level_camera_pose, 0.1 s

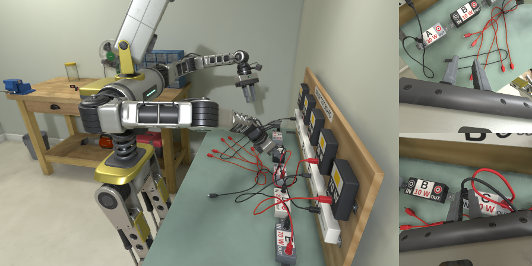R 312 538 869, 69 71 12, 18 0 -98, 12. L 242 392 1151, 22 90 -38, -86 0 -51, 27. Base. Camera 1474, -1 44 90, 100 3 0
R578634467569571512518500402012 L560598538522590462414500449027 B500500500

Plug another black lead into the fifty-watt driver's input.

R579638467572568514519500402000
